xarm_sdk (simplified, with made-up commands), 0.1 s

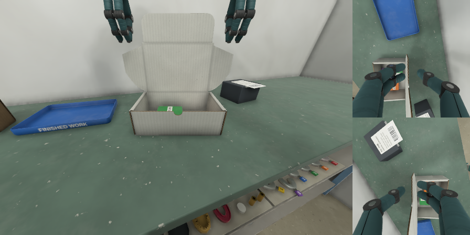R 601 -155 1097, 10 0 -100, -100 1 -10, 24, tips 0 -21 146, 12 20 146, -12 20 147. L 608 145 1098, 10 0 -99, 99 -3 10, 24, tips 0 21 145, 12 -20 147, -12 -20 147. Base. Head 0 30. Camera 198 0 1062, 87 0 -50, 0 -100 0
right.set_servo_cartesian([601.4, -154.7, 1096.9, -174.4, -0.2, -90.5])
right.set_gripper_position(163)
right.move_thumb(0.0, -21.3, 145.7)
right.move_index(11.5, 20.2, 146.4)
right.move_middle(-11.5, 19.9, 146.6)
left.set_servo_cartesian([608.0, 145.2, 1098.2, 174.2, -0.2, 88.5])
left.set_gripper_position(159)
left.move_thumb(0.0, 20.9, 145.4)
left.move_index(11.5, -19.9, 146.5)
left.move_middle(-11.5, -19.6, 146.5)
base.move(0.0, 0.0, 0.0)
head.move(0.2, 30.0)

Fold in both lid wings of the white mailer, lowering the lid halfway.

right.set_servo_cartesian([601.9, -154.2, 1089.9, -174.6, -0.2, -90.5])
right.set_gripper_position(152)
right.move_thumb(0.0, -18.2, 145.8)
right.move_index(11.5, 17.6, 146.5)
right.move_middle(-11.5, 17.5, 146.6)
left.set_servo_cartesian([607.5, 145.7, 1091.2, 174.5, -0.2, 88.8])
left.set_gripper_position(150)
left.move_thumb(0.0, 18.4, 145.4)
left.move_index(11.5, -17.5, 146.5)
left.move_middle(-11.5, -17.2, 146.5)
base.move(0.1, 0.0, 0.0)
